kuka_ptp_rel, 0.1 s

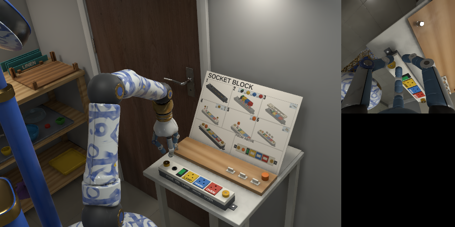R joints -47 23 -13 103 6 55 78, 423 262 81, 0 0 -100, 68 -73 0, 24, tips 0 -20 146, 18 8 146, -17 12 146. Torso joints 495. Base. Camera -102 -731 934, 41 75 -52, 84 -53 -10

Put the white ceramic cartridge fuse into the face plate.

PTP_REL {A1 2.16, A2 2.68, A3 2.59, A4 -4.31, A5 -0.89, A6 1.43, A7 -10.11}
GRIP(22.0)
SET_index({index_x -0.5, index_y 0.9, index_z 0.0})
